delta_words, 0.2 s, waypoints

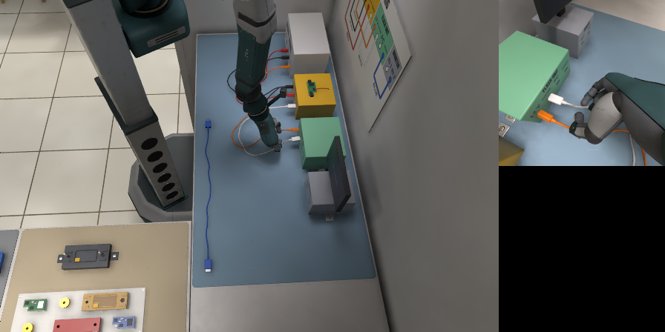R 117 1026 652, 43 82 38, 5 40 -91, 8, tips 17 31 106, 18 63 108, 6 44 74. Base. Camera 1076, 1 88 47, 100 -1 0

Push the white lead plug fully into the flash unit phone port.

R right 20 down 10 cw 1t500500500i500500499m500500500 B500500500
